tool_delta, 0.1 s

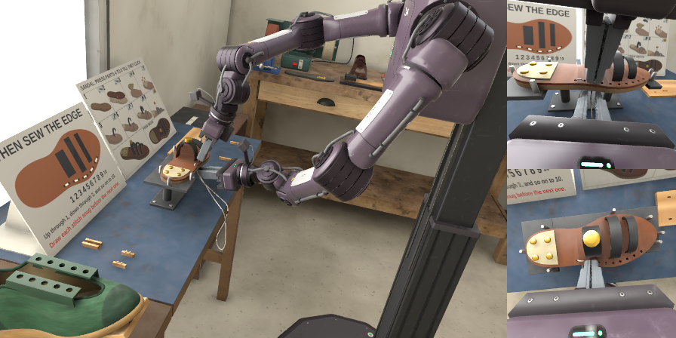R -70 511 1077, -30 95 7, 23 0 97, 1. L -69 563 1077, -91 25 34, 35 0 94, 12. Base. Camera 646, 6 44 89, 99 -14 0

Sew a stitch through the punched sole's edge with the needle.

R506500482500500500499 L500499479500500500500 B500500500
